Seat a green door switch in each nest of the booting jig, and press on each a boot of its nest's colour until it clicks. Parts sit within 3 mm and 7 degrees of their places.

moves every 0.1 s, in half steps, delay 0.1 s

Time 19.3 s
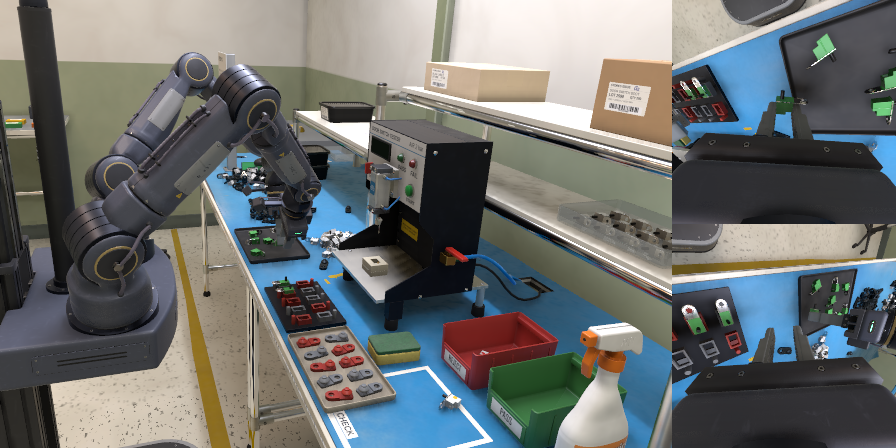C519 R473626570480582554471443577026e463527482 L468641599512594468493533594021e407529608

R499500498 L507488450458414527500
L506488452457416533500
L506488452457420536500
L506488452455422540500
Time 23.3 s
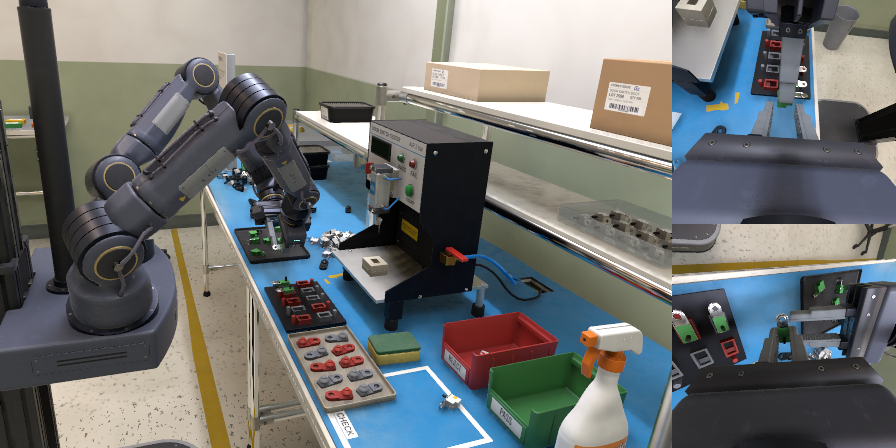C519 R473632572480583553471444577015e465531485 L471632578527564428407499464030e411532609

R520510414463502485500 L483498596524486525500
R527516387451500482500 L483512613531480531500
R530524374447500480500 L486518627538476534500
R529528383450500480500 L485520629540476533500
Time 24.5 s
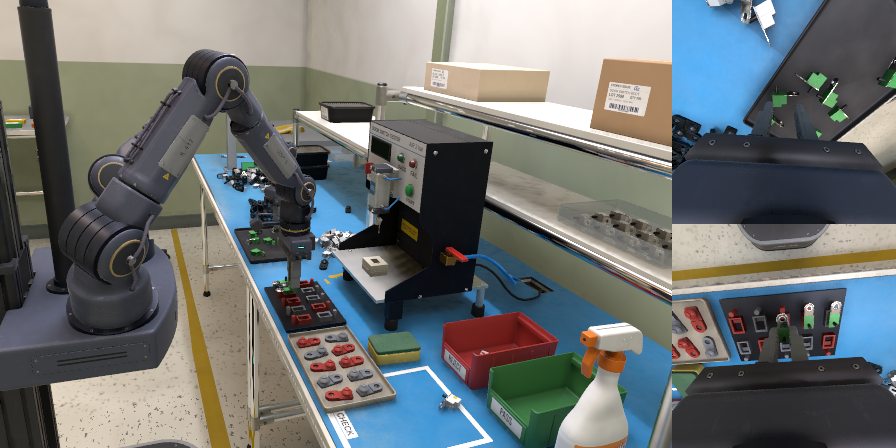C519 R481639535500600500465500594015e448521495 L463646650500600499439499420030e426538601

L497500500
hold
L499498498
hold
L499498498500498500500
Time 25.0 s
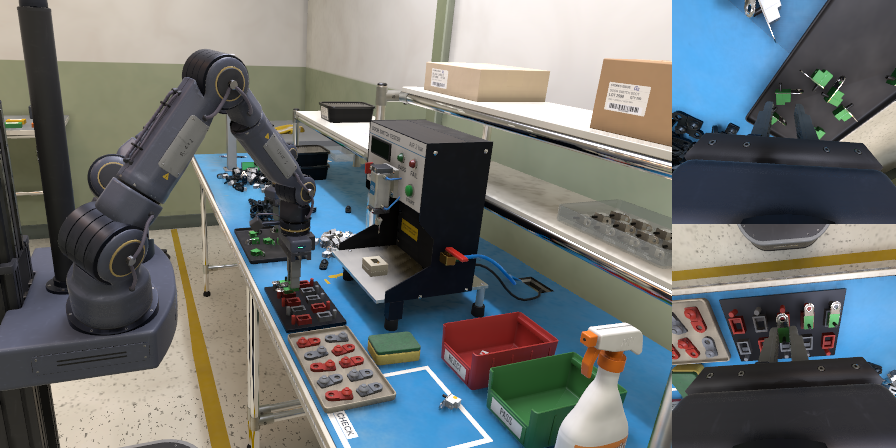C519 R481639535500600501465499594015e448521495 L463646650500600500439500420030e426538601

R500506497 L499502498500490500500
R499514496 L500506500500482500500
R498524497 L502512499500486500500
R499530498 L500518497500492500500
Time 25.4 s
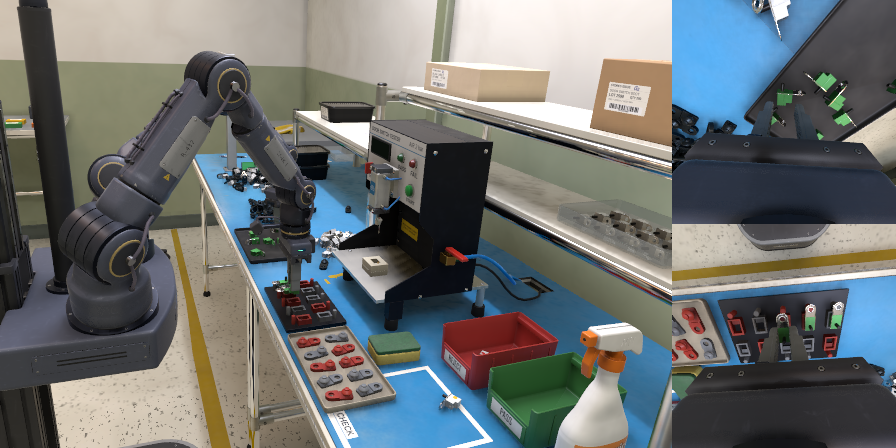C519 R481642534500600500465500594015e449523497 L463648651500600500447500415030e428540601

R499528498 L499520498
R499522498 L499518498502498499500
R499514498 L499512498
R499508498500500500511 L500508497500500500470
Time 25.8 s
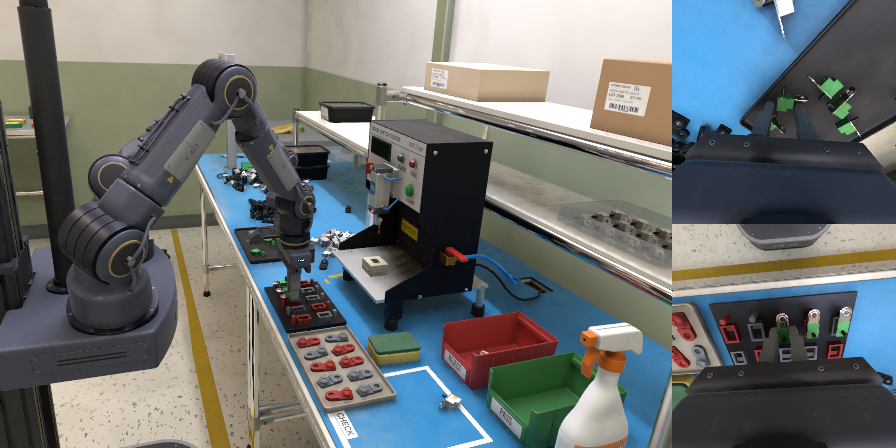C519 R481647535500600500465500594015e451525499 L463652651500600500449500414030e429542601

R500504497
hold
hold
R499498498
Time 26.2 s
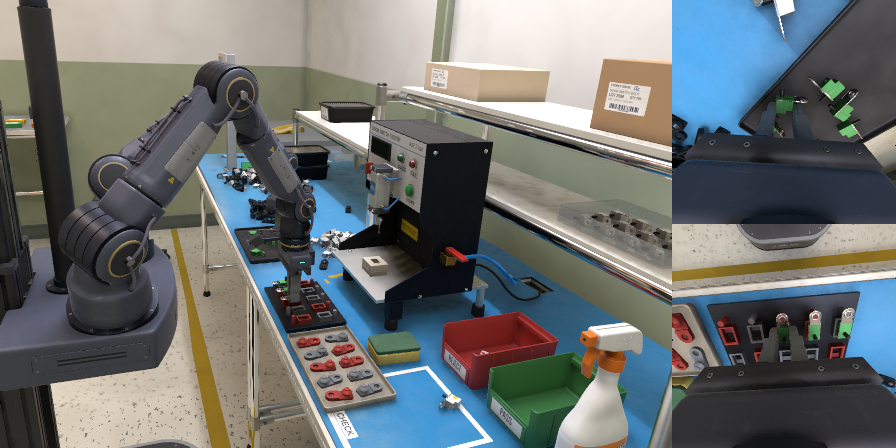C519 R482648535500600500465500594021e451526500 L463653651500600500449500414022e429543602

hold
R498496497 L498494497
R498482497 L498484497
R498460501 L499472496
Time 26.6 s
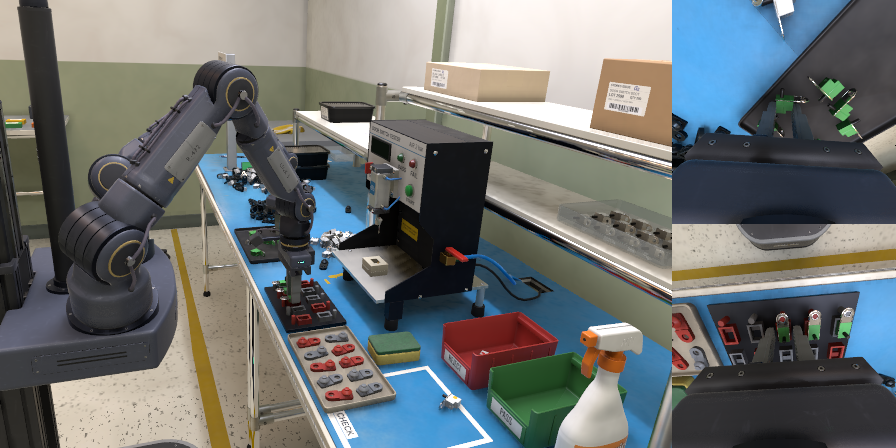C519 R481647535500600500465500594026e451526499 L463652651500600500449500414021e429542602

R495430519510500503500 L501460482496504498500
R487412542522500509500 L503454460488510494500
R478422577537500515500 L509462426477518490500
R472446605550500520500 L513478395469526486500
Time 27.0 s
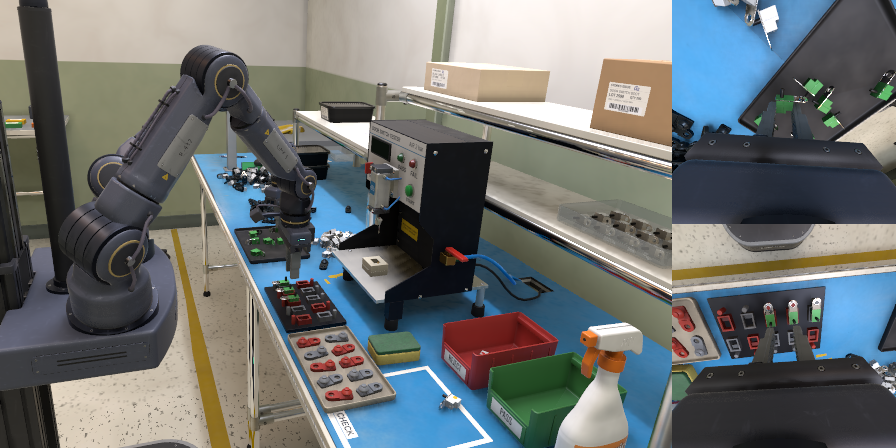C519 R480632542496599512465487593026e448519492 L464644645503600494444496417021e425537600

R470472616554500522500 L515486378464530479500
R471486607551500521500 L515484368462532476500
R479492579539500515500 L516482362461532472500
R488496544524500509500 L517480364461530469500
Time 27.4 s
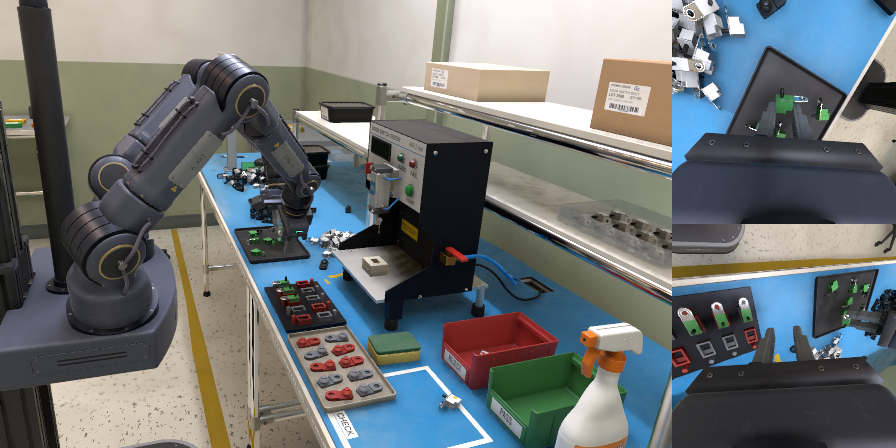C519 R474626566482587547470450581026e458524484 L467640618513593466426486435021e418531601

R491498522514500505500 L516480362462530466500
L514480366465528467500
L514480376467524467500
L513482395471520469500
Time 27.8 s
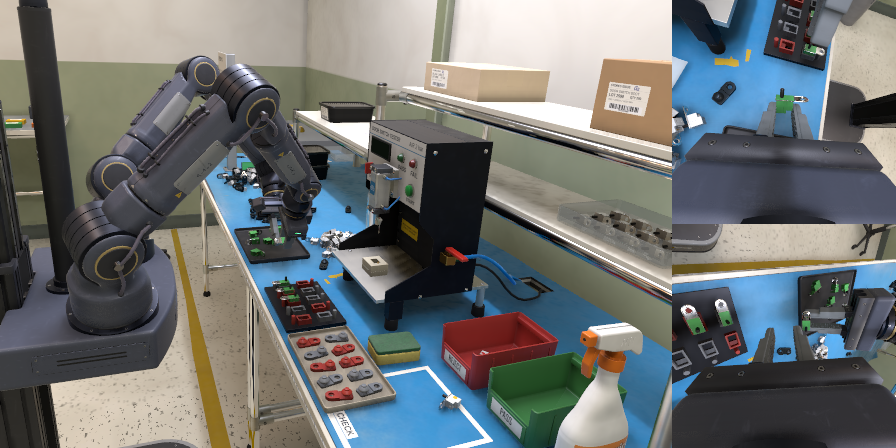C519 R473626570480582554471443577026e463527482 L470636588523575438410491456021e412530606

L508488421479514476500
L503492455489506486500
L501496482495502494500
hold
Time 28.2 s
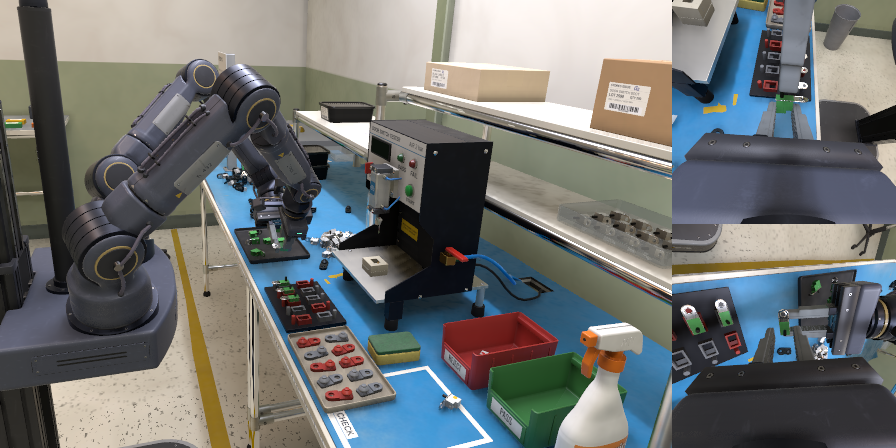C519 R473626570480582554471442576026e463527482 L472634574527562427406500465021e411533610

hold
hold
R500502500
R498506501498500501500
R496512505
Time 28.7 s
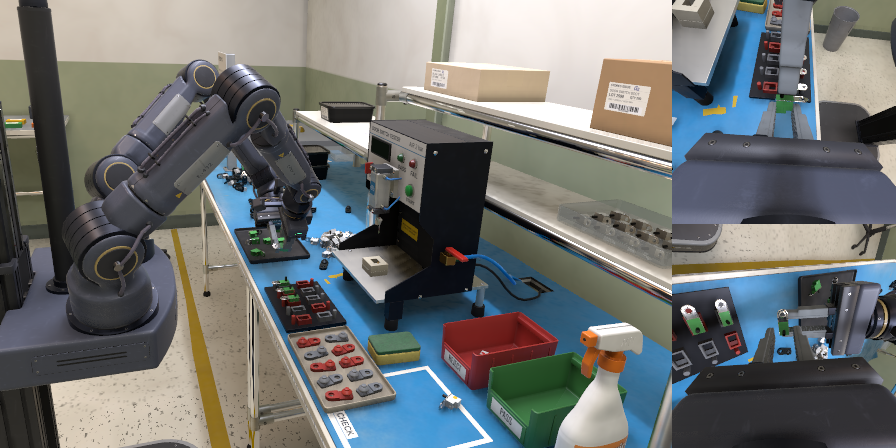C519 R473626570480582554471442576026e463528482 L472634574527562427406500465021e411533610

R494518512
R494516512
R495510506500500500474
R496504501
